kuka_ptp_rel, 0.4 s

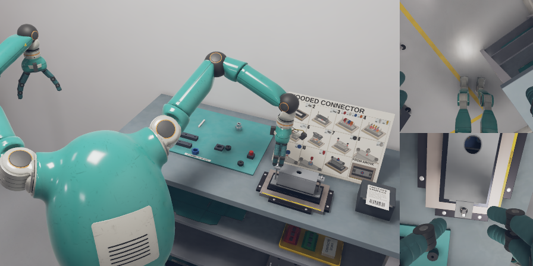R joints 150 81 72 102 60 74 -114, -77 -635 139, 0 0 -100, -76 65 0, 44, tips 0 -30 145, 12 30 146, -12 31 146. L joints 129 45 -75 64 -72 108 -40, 552 98 273, 0 0 -100, 0 -100 0, 126, tips 0 75 145, 12 -74 147, -12 -74 147. Torso joints 435. Base. Camera -999 208 1031, 73 -40 -55, -46 -89 4

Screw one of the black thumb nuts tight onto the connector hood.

R: PTP_REL {A1 -0.61, A2 -18.04, A3 9.70, A4 14.24, A5 -3.12, A6 -6.14, A7 -11.51}
R: GRIP(34.4)
R: SET_thumb({thumb_x 0.0, thumb_y 1.3, thumb_z 0.1})
R: SET_index({index_x 0.0, index_y -1.3, index_z 0.1})
R: SET_middle({middle_x 0.0, middle_y -2.1, middle_z 0.1})
L: PTP_REL {A1 0.00, A2 -0.04, A3 -0.01, A4 -0.05, A5 -0.01, A6 0.00, A7 -0.02}
